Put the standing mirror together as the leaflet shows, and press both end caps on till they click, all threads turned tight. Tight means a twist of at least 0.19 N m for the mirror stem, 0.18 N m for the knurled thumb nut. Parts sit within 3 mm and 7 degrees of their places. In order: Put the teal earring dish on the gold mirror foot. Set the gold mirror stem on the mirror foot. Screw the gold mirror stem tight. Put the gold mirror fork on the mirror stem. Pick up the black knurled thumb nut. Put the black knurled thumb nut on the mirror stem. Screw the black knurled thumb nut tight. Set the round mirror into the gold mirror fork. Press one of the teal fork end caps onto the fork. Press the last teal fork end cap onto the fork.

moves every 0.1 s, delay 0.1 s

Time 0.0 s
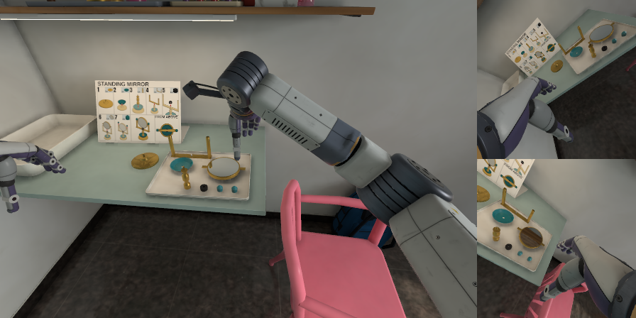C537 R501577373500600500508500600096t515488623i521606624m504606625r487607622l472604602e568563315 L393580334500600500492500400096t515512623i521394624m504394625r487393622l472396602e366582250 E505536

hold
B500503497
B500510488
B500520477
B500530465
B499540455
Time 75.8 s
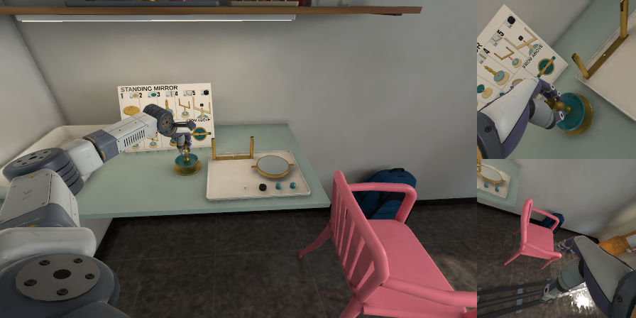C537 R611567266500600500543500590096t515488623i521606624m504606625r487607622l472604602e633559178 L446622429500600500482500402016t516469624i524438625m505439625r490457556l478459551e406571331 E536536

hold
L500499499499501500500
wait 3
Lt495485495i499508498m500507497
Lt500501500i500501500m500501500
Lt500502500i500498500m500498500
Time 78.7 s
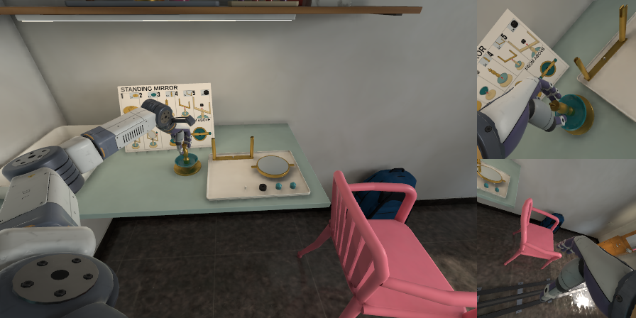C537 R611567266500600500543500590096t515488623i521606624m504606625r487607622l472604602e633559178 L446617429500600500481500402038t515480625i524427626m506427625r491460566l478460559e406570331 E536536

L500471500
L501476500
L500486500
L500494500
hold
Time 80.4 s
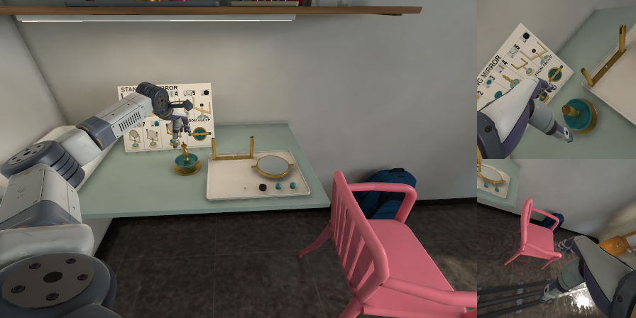C537 R611567266500600500543500590096t515488623i521606624m504606625r487607622l472604602e633559178 L445605430500600500481500402096t515512623i521397625m504394625r488398622l472400604e406568332 E536536

Ll500498499
Lr500499500
hold
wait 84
L503496500500493495500t500486501i500509500m500510500r500510500l500506503
L506493501500486490500t500483501i500511500m500512500r500513500l500508504
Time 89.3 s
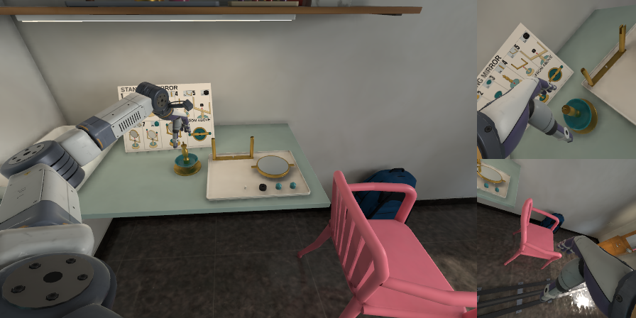C537 R611567266500600500543500590096t515488623i521606624m504606625r487607622l472604602e633559178 L445605430500600500481500402096t515512623i521396625m504394625r487393621l472396602e406568332 E536536

L510491500502478484500t500485501i500511500m500512500r500512500
L512492500506474481500t500487500i500511500m500512500r500512500l501505502
L513495499511471480500t500486500i500512500m500512500r500513500l501513503
L514499498515470481500t500487500i500511500m500512500r500512500l500520503
L516502497517470481500t500491500i500512500m500512500r500512500l500517502
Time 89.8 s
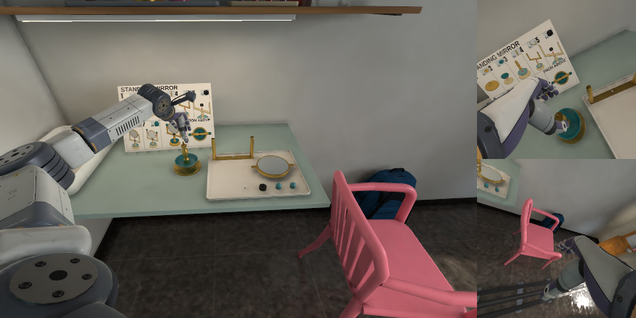C537 R611567266500600500543500590096t515488623i521606624m504606625r487607622l472604602e633559178 L451602430524596512518508402059t515488624i521416626m504413625r488414621l473408608e402567328 E536536

L518502497518470480500t500498500i500505500m500511500r500505500l500506500
L518503497518471481500t500499500i500505500m500505500r500505500l500503500e504506503
L518503498518471481500m499500500r500503500e512514509
L519502499519470481500t501492498i500506499m500501499r500503500e520525513
L519503499519470480500t500497500i500502500m500502500e528535515
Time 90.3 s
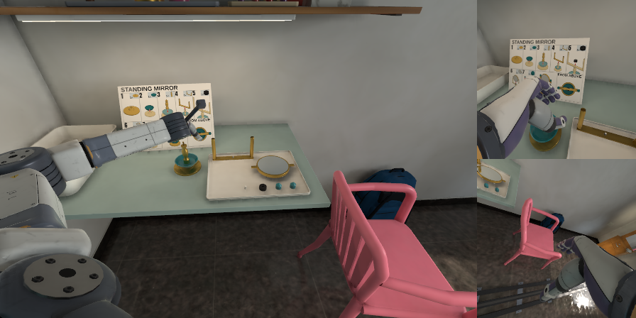C537 R611567266500600500543500590096t515488623i521606624m504606625r487607622l472604602e633559178 L460602430535576555567521429039t515481624i521427626m504426625r488426622l472425609e401569327 E536536

L519503499518470481500t501492499i500504500m500504500e536540516
L519504499518470481500t500503501i500498500m500501500e544540517
L520508500518470482500e551541516
L520515501518471485500m500499500e559548510
L519531501518473489500e567556501
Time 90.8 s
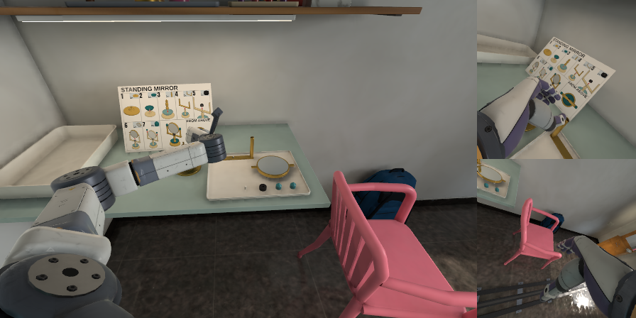C537 R611567266500600500543500590096t515488623i521606624m504606625r487607622l472604602e633559178 L468602431520547586595511472032t515476624i521429625m504429625r488427621l472425609e419587335 E536536

L516545501516476494500e570556491
L513546500513481498500e567550483
L509538499510486500500e561543478
L504523498505492501500e539527482
L501512499e518513491
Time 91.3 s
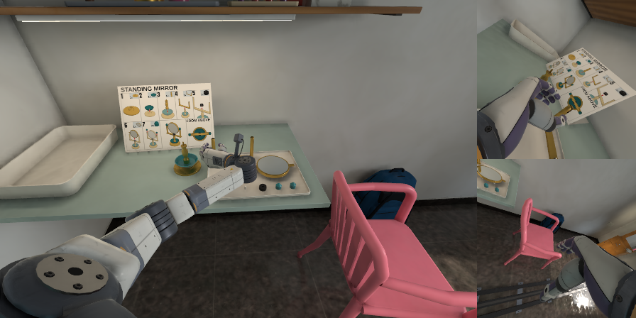C537 R611567266500600500543500590096t515488623i521606624m504606625r487607622l472604602e633559178 L475618432486518597599500514036t515479624i521428625m504428625r488427621l472425609e451612331 E536536

hold
hold
L500500500
L499501504
L497502511e509499501
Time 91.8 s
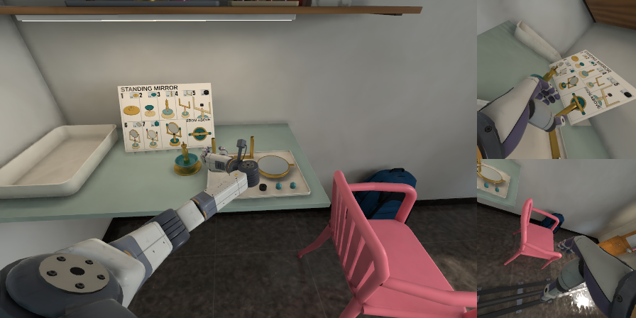C537 R611567266500600500543500590096t515488623i521606624m504606625r487607622l472604602e633559178 L475621432483517597598500517036t515479624i521428625m504428625r488427621l472425609e456615329 E536536

L496503517e516498501
L496503518e519499501
L496503517e519498501
L497503516e520498501
L499503512e517498501
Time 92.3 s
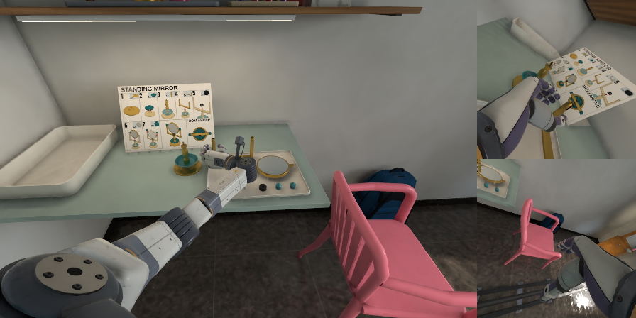C537 R611567266500600500543500590096t515488623i521606624m504606625r487607622l472604602e633559178 L473622439483517597598500517036t515479624i521428625m504428625r488427621l472425609e463614329 E536536

L499502506e510499500
Le503500500
hold
hold
Lt500494500i500504500m500504500r500505500l500504500
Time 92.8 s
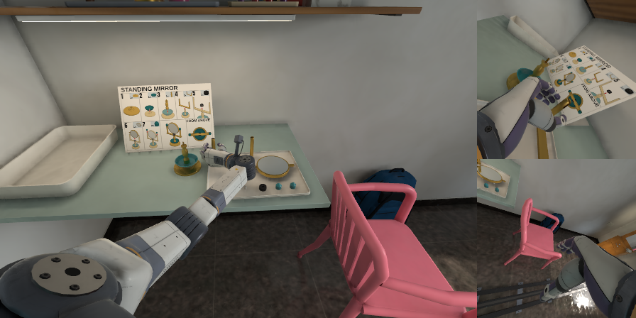C537 R611567266500600500543500590096t515488623i521606624m504606625r487607622l472604602e633559178 L473623442483517597598500517036t515479624i521428625m504428625r488427621l472425609e467614330 E536536

hold
Li500504500m500505500r500505500l500505500
Lt500496500i500504500m500505500r500505500l500505500
Lt500496500i500504500m500505500r500505500l500506500
Lt500496500i500504500m500505500r500505500l501506500
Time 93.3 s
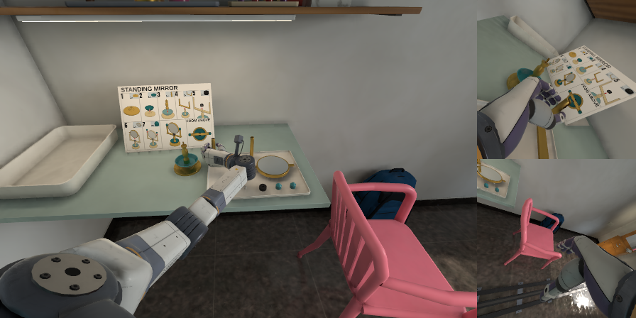C537 R611567266500600500543500590096t515488623i521606624m504606625r487607622l472604602e633559178 L473623442483517597598500517023t515472624i521434625m504435625r488434622l472432609e467614330 E536536

Lt500496500i500504500m500505500r500505500l501506500
Lt499500500i500504500m500505500r500505500l500506500
Li500504500m500505500r500505500l500506500
Li500504500m500501500r500505500l500506500
Li500504500m500499500r500505500l500506500
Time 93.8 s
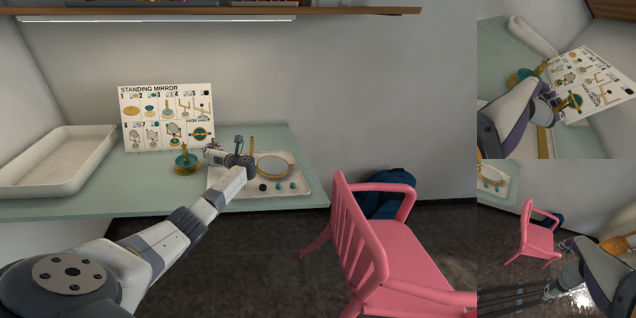C537 R611567266500600500543500590096t515488623i521606624m504606625r487607622l472604602e633559178 L473623442483517597598500517015t515470625i521439625m504441626r488442622l472441610e467614330 E536536

Li500504501r500503500
Li500505500r500500499
Li500506500
Lt501490498i500505498m500503499r500502499l500499500
Lt502481495i500508496m500505498r500501500
